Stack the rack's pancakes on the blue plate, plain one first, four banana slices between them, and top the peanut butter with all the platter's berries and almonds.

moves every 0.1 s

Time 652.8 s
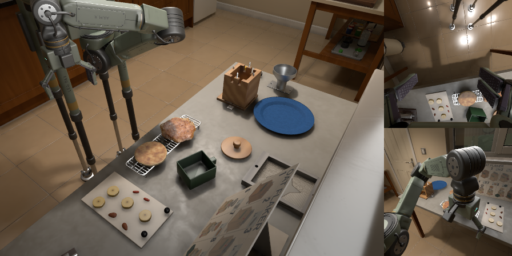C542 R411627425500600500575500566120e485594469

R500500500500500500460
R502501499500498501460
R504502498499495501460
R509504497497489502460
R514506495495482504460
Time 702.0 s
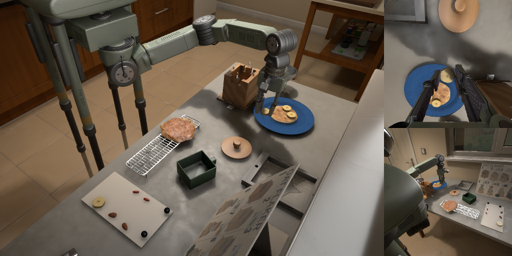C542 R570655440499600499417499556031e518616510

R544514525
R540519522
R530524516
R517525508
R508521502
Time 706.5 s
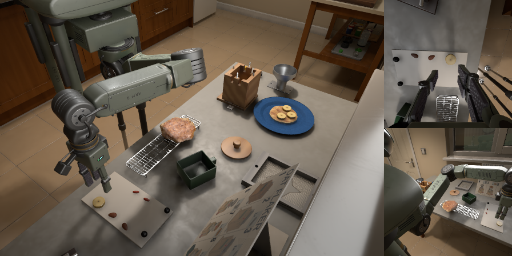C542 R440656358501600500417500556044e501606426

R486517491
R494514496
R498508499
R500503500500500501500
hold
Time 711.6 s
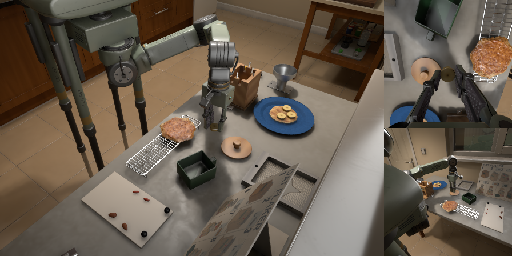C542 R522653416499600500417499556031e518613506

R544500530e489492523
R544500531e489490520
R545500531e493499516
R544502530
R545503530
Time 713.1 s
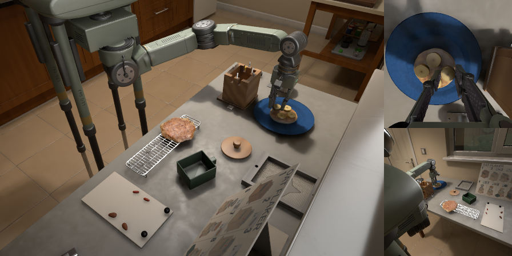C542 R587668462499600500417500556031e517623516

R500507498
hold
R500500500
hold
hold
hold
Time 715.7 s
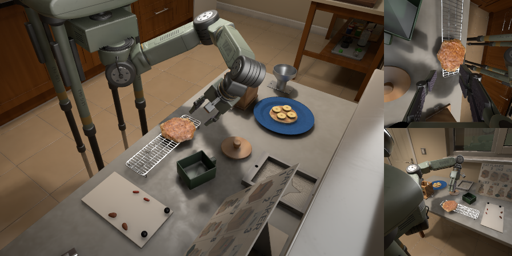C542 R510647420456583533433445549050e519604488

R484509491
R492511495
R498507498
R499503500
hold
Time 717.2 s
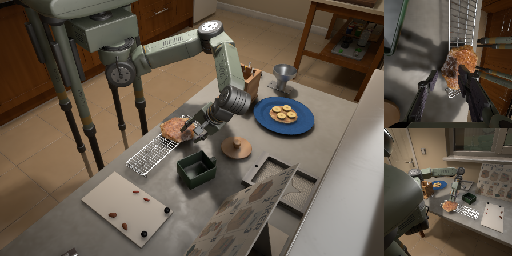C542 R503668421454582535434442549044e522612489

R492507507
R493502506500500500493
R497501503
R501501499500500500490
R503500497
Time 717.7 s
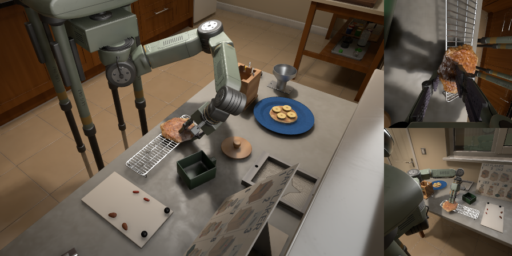C542 R501669423454582535434443549034e522613492

R503499497500500500490
R503499498
R503498498500500500490
R503498498
R503497498499500500490
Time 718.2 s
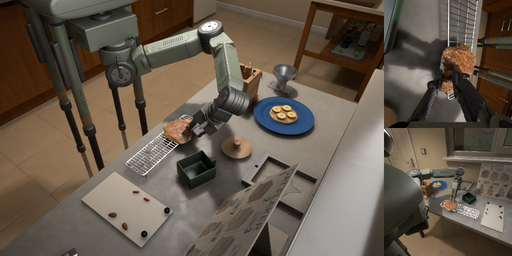C542 R503668422454582535434442549018e522613490

R502496499
R501496499500500500500
hold
hold
R500500500500500500496
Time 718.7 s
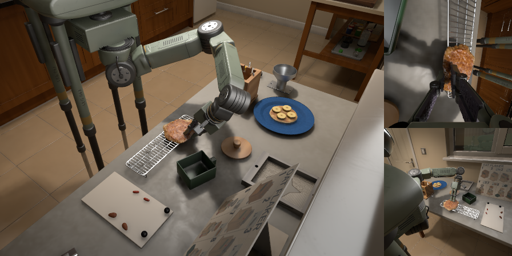C542 R504667421454582534435442549011e522613490

hold
hold
hold
R500499501
R499495502499500499500
R497490503498500497500
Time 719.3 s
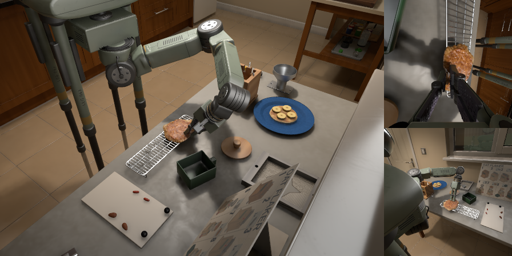C542 R503666422455583533434444550007e521612491

R493482505497500495500
R490475506495500493500
R490471507494500492500
R491468507493500491500e485475520
R492465506492500491500e483474520
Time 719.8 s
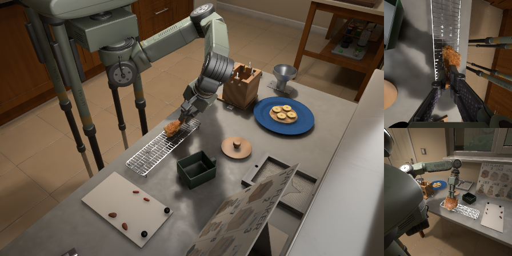C542 R499651425468592524427460555006e516602499

R493463505492500490500e487485518
R495465505492500490500e493496515
R496469504493500491500e493495512
R497478503495500493500
R497487502498500496500
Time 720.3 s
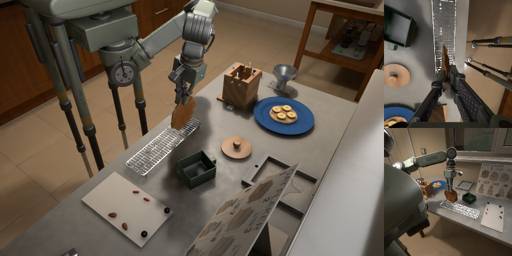C542 R496635427484598512422480559006e510596508

R499494500499500499500
hold
hold
hold
hold
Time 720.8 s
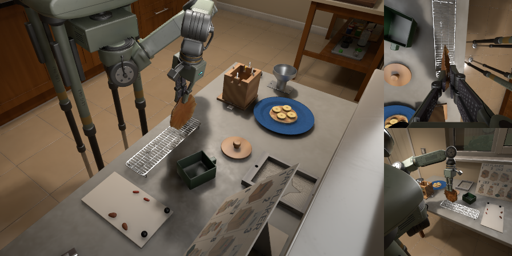C542 R496634427484598511422481559006e509595508

hold
R506499502500496500500
R515499503500492499500
R529500506500485499500
R540500508500478499500e504514511
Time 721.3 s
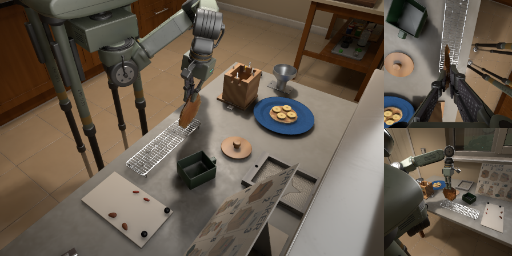C542 R503634428484598509415481548006e509595511

R548500509499473499500e504516511
R553501510500471499500
R555500511500470499500
R555499511500470498500
R556500511500470498500
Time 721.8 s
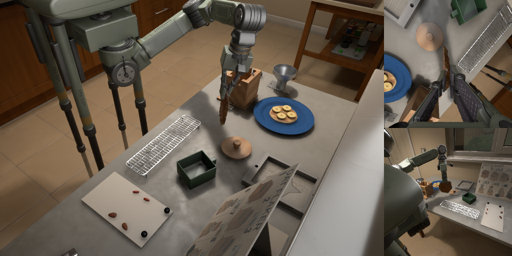C542 R531634434482598500402482498006e509599515

R556500511500470498500
R555500511501470498500
R555499510501470498500
R556500510501470498500
R555500510501470498500
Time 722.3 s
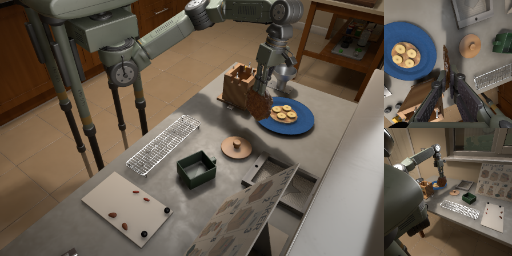C542 R561634440486599492418484445006e511599510

R552501510500471498500
R549504509500473498500
R539511507501483498500
R528519505501492499500
R516525505501498498500
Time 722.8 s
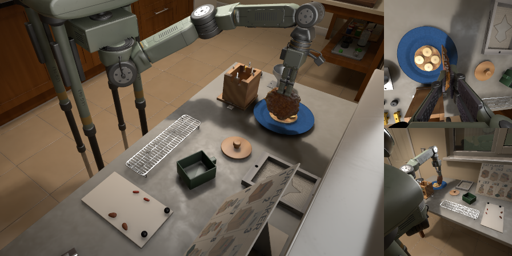C542 R585640446491599489445486418006e516603500

R510527508502500498500
R510524514502500498500
R514520519503500497500
R515518523503500497500
R516517523503500498500
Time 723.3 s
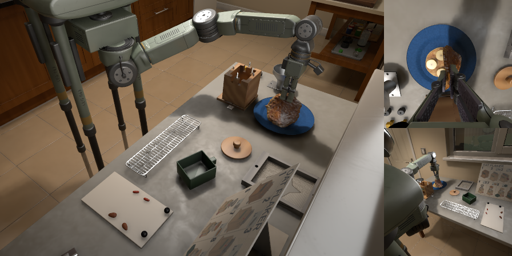C542 R591652454495600493444491417006e517608503

R515520521503500498500
R513523518503501498500
R511522516503500497500
R509518513504500497500
R507514511504500498500
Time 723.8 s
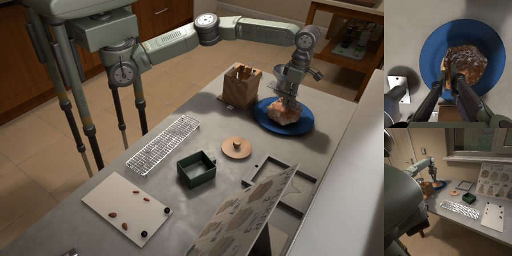C542 R598664464499600500444499417006e518612505

R505511508503500498500
R503507505
hold
hold
hold
R501500502500500500507
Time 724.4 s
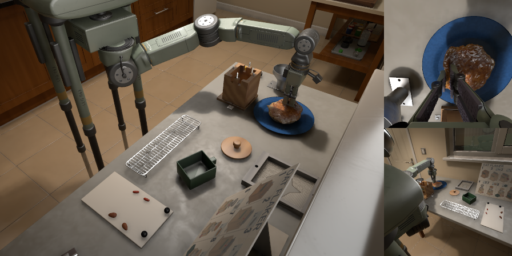C542 R599666466501600502444502417006e518614506

R502501503500500500517
R503502504
R503502504500500499520
R503501504501500498500
R503500504503500498513
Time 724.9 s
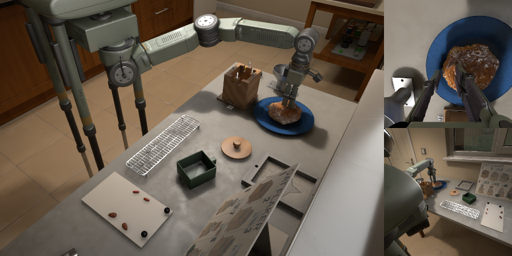C542 R600666468502600502444502417032e518614507

R502499503505500497500
R502499502506500496512
R502498502506500496500
R501499502505500497508
R501499502505500497500
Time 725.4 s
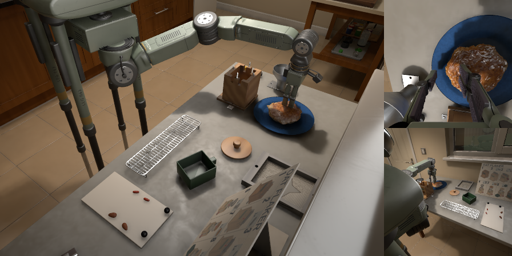C542 R601666470508599512445514418051e518611506

R501498502504500497500
R500494500
R500490499
R499483492498500502500
R497479484495500504500
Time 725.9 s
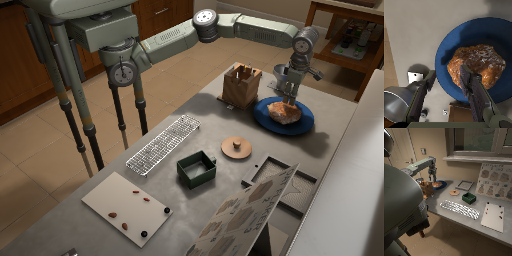C542 R601661469509599514445517418052e517609504

R495481476492500506500
R494484473490500507500
R495486478492500505500
R497485487495500503500
R498486494
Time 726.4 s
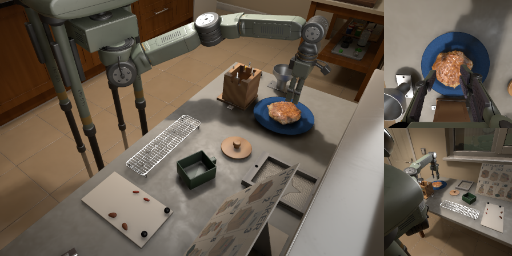C542 R599652458500600500444500417052e519608496

R500488497
R500493500
hold
hold
hold
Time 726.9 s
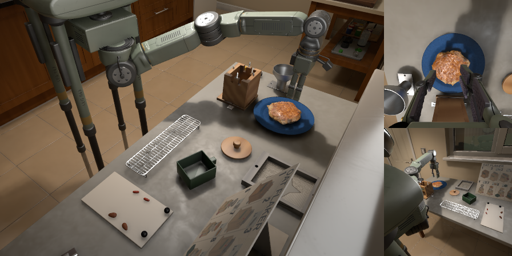C542 R599648457500600500444500417052e519607494

R496501495500502500475
R489501490500504500500
R479501481500507500500
R471502473500510500500
R465502466500512500500
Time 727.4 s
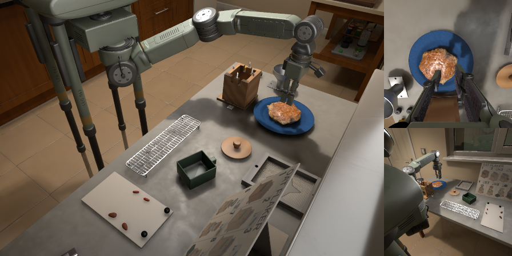C542 R589649447500600500434500425027e517605499

R461502463500513500500
R459502462500514500500e495490504
R461502464500513501500
R460503463500513501500
R461503462499514501500e505508493
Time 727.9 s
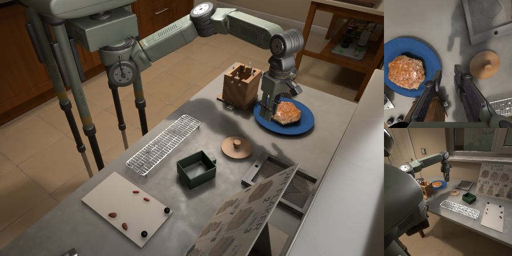C542 R567651427501600501417501444027e515601500

R461502462499514501500e507511490
R460502463500513500500e505506487
R460502463500513500500e503500484
R461502463500514501500
R461503463500514501500
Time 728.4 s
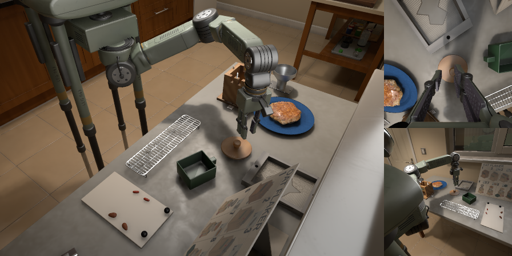C542 R545652406500600501405501468027e518603492

R459503462500514501500
R460503463499513500500
R460503462499513500500
R461503463500513500500
R461502463500514501500
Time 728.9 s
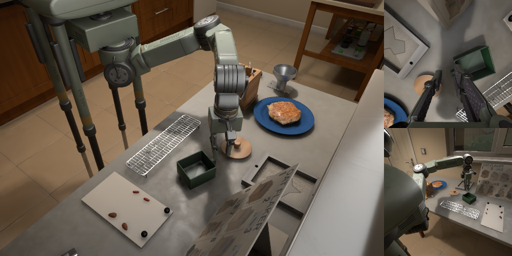C542 R523653385501600501400501493027e519603477

R461502463500514501500
R461503463499513500500
R461503464499513500500
R460502463500514500500
R460502463500514500500
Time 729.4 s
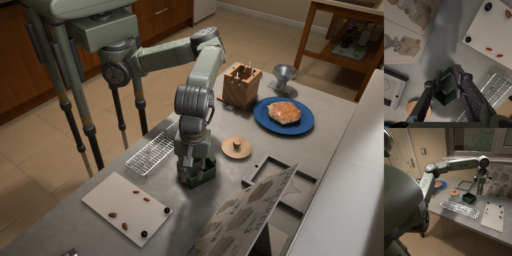C542 R501655365500600501402500519027e515604455

R462504465499513500500
R468507470499510501500
R476511477500507500500
R486513486499504500500
R494513494
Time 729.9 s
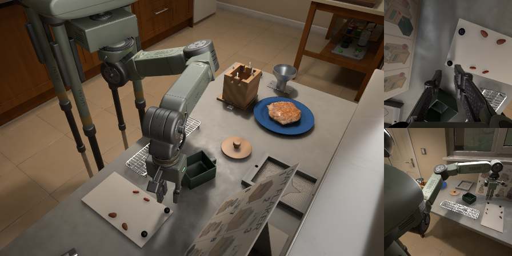C542 R488660352500600500405500533027e510607439

R499508499
R500502500500500500500
R500500500
hold
R500501500
R499505500
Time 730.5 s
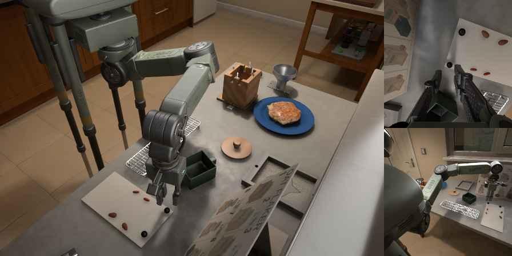C542 R488661352500600500405500533027e510608439

R498511501
R498518501
R498522500
R499519500
R499513500
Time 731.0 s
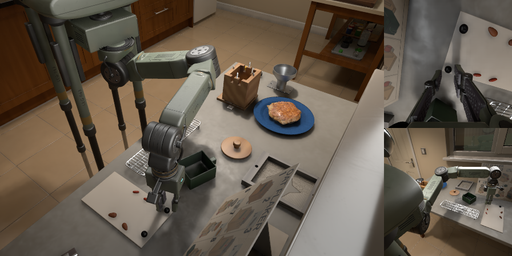C542 R487670352500600500405500533027e512612439

R500507500
hold
hold
R500500501500500500484
hold
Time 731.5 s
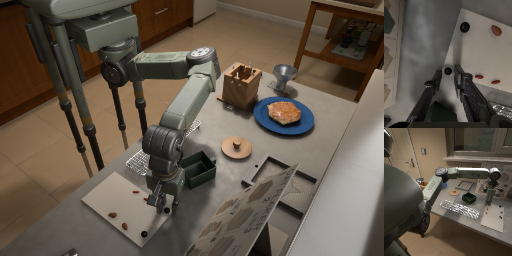C542 R487672352500600500405500533025e512612439

R500500500
hold
hold
hold
R500499500
R500495500
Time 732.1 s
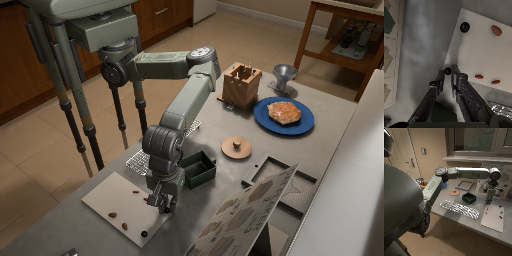C542 R487672352500600500405500533014e512612439

R500490500
R500483500
R500478500
R500480500
R500487500
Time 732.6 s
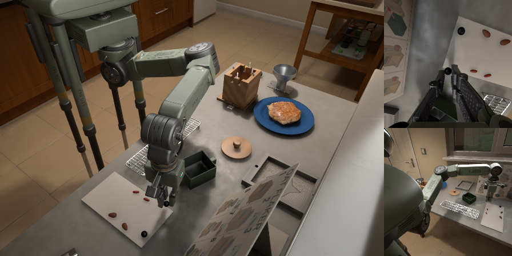C542 R487663352500600500406500533014e511608439

R500494499
hold
R500500500
hold
R501500501
R504497504
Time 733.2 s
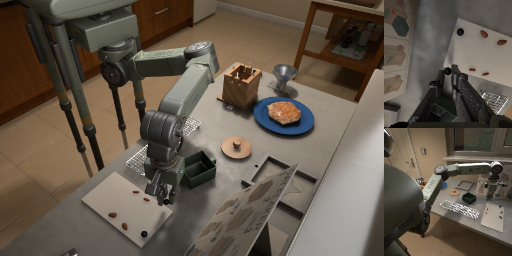C542 R487662352500600500406500533014e510608439

R509493509
R518489517
R527485525
R533483530
R537484534
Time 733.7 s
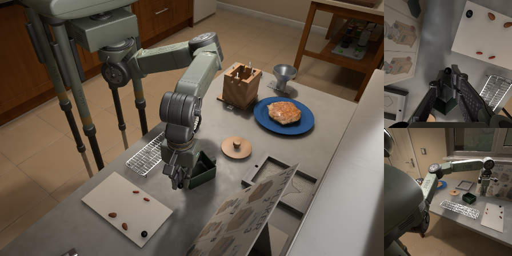C542 R496656361500600500406500533014e515605451

R537487535
R538489535
R539491536
R539494537
R540496537
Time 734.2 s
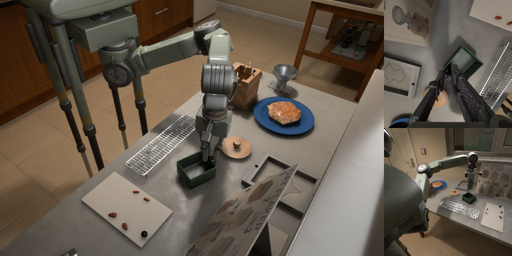C542 R519649383500600500405500533014e519604472

R540498536
R539499536
R539500536
R539500536
R540500537
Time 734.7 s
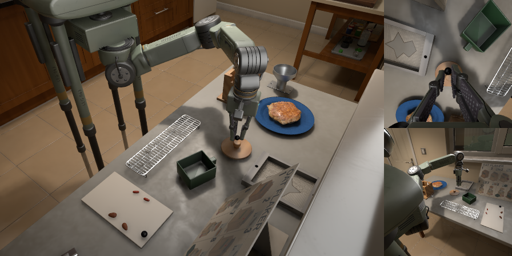C542 R541649403500600500406500533014e520607489

R540500537
R539500537
R539500537
R540500537
R540501537
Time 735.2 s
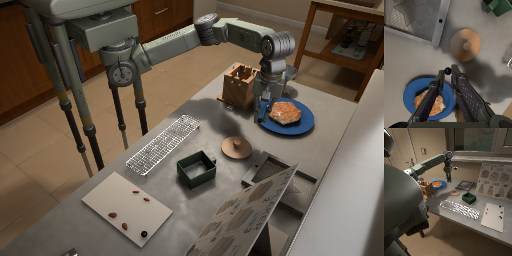C542 R562649423500600500406500533014e519610499

R540502537
R539503536
R540504537
R540506537
R538509535
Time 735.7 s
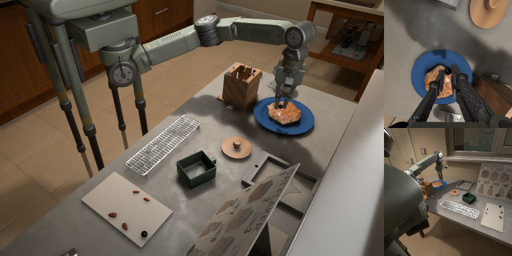C542 R582650441499600500405499533014e519612502

R538515534
R534519530
R525523522
R516526513
R507521504
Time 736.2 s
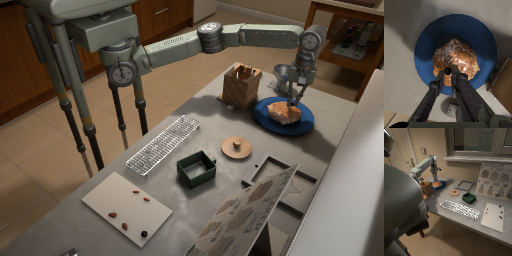C542 R599661458499600500406499533014e521619500

R502514501500500499508
R499507500
hold
R500500499
hold
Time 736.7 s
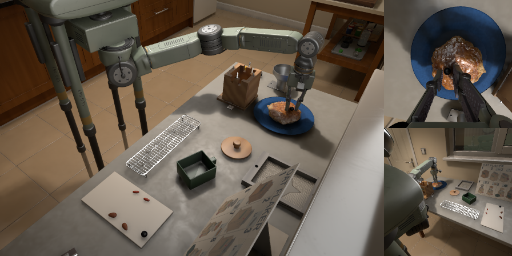C542 R599665458500600500406500533022e522620501

hold
hold
R500494500
R499486499500500500505
R493478493
R485474485
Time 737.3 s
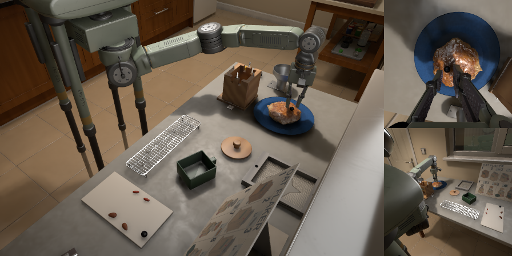C542 R598660457500600500405500533026e521618500

R474481474
R465492467
R462499464
R462500463
R461501462
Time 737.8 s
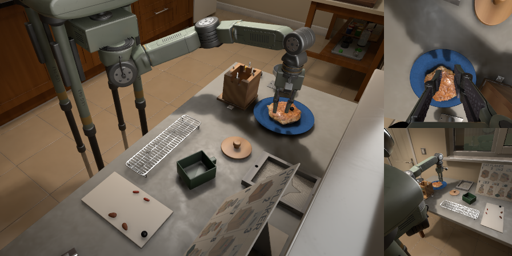C542 R581655439501600500406501533027e519614503

R461501463
R462500463
R462500462
R461501462
R462501463
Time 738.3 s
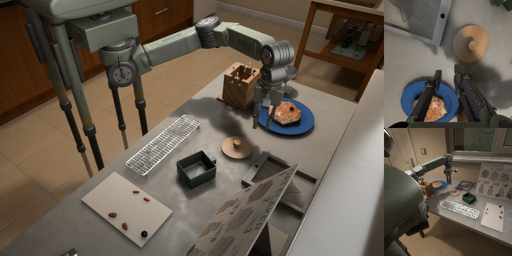C542 R560655419501600500405501533027e520612498

R462500463
R463500463
R462500463
R461501463
R462501464
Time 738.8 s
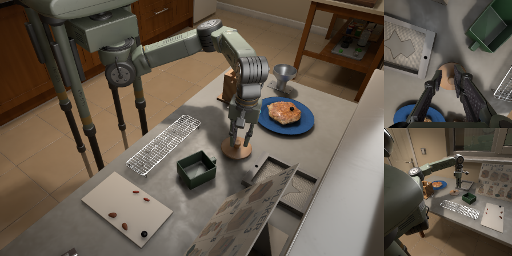C542 R539655398500600500406500533027e521610486

R463500463
R463500463
R462500463
R461500463
R462501463
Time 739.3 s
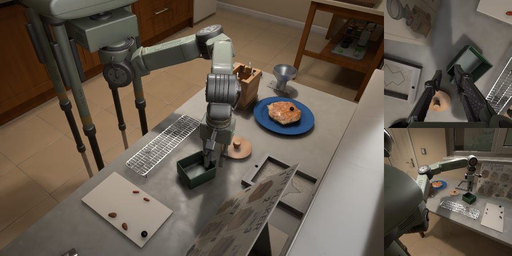C542 R518655378500600500406500533027e520607467

R463501463
R462500462
R462500463
R461500463
R462500463
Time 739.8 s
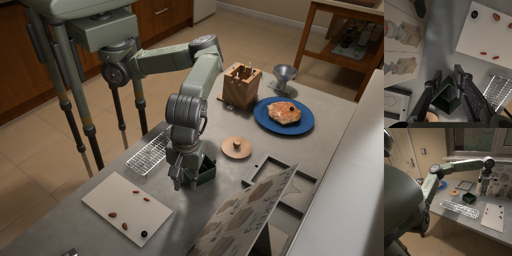C542 R497656358500600500405500533027e513606445

R461500463
R462501463
R463501464
R469505470
R477510478
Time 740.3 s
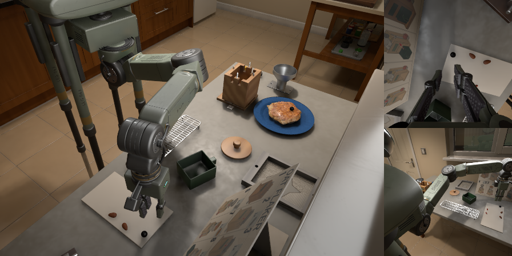C542 R479656340500600500406500533027e500608425

R487513487
R494512494
R499507498
R500503500
hold
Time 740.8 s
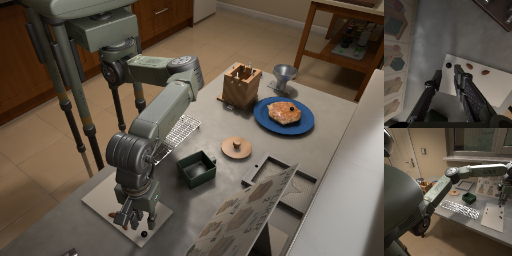C542 R474661335500600500405500533027e498610421

hold
R500505500
R499512500
R499518500
R500521501
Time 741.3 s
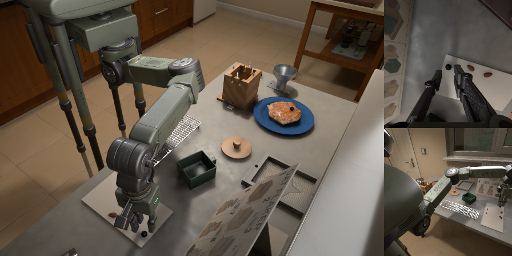C542 R473666335501600500406501533027e499612421

R500519501
R499514500
R500507500
hold
R500500500
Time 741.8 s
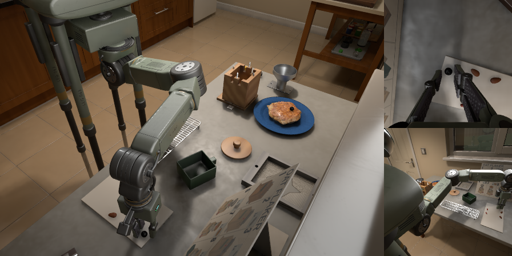C542 R473672335500600500405500533027e500615421

R500500500500500501485
hold
hold
hold
hold
hold
